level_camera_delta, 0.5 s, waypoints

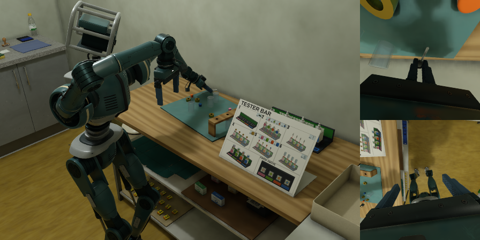R -71 628 1276, 0 100 0, -49 0 -87, 110. L 151 1026 2143, 71 69 14, -20 0 98, 12. Base. Camera 1073, -2 50 87, 100 4 0

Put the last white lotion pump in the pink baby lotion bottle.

R500500500 L403472431500545500488 B500500500
